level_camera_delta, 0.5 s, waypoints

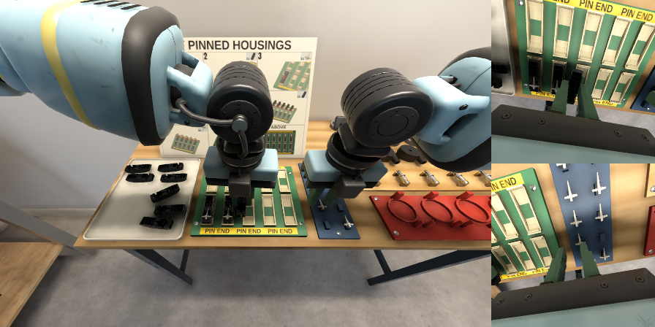R 156 312 183, -1 100 0, 100 1 0, 25. L -7 305 182, -1 100 0, 100 1 -6, 18. Base. Head 0 48. Camera 356, 0 74 67, 100 0 0

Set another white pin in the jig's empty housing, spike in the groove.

R515506501500500499500 L513506497500495499495 B500500500 E500500
